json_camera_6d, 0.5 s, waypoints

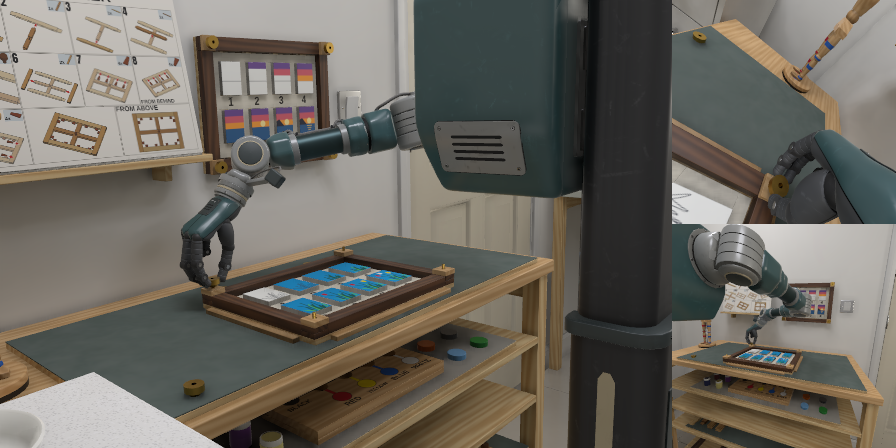R -215 92 1086, 4 98 20, -75 16 -64, 18, tips 15 30 124, 24 64 125, 6 63 125, -10 41 61, -21 40 55. Base. Camera 357, -4 -98 -19
{"arm": {"position": [-0.215, 0.092, 1.086], "rotation": [0.660, 0.124, -0.741, -0.750, 0.163, -0.641], "gripper": 0.018, "thumb": [0.015, 0.030, 0.124], "index": [0.024, 0.064, 0.125], "middle": [0.006, 0.063, 0.125], "ring": [-0.010, 0.041, 0.061], "little": [-0.021, 0.040, 0.055]}, "base": [0.000, 0.000, 0.000]}

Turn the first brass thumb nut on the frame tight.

{"arm": {"position": [-0.215, 0.092, 1.086], "rotation": [0.014, 0.194, -0.981, -0.999, 0.044, -0.006], "gripper": 0.004, "thumb": [0.017, 0.047, 0.119], "index": [0.023, 0.057, 0.123], "middle": [0.006, 0.055, 0.122], "ring": [-0.010, 0.042, 0.057], "little": [-0.021, 0.040, 0.052]}, "base": [0.000, 0.000, 0.000]}
